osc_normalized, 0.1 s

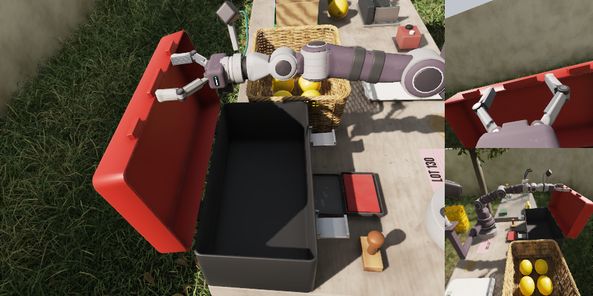R 548 -49 334, 100 1 -8, 1 -100 0, 89. Camera 356 408 636, 18 -69 -70, -98 -13 -13

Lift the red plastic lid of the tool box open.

[-0.103, 0.000, 0.012, 0.002, 0.098, 0.001, -0.99]
